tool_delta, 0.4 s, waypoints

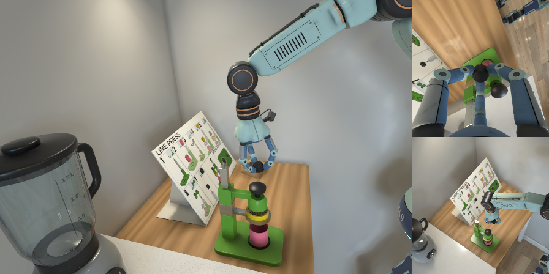R 110 344 591, 12 99 0, 16 -2 -99, 26, tips 0 -21 146, 19 11 146, -18 10 145. Base. Camera 1402, -4 38 92, 99 11 0

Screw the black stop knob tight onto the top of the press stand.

R449525419503496446485t500515493i482487489m518491491 B500500500
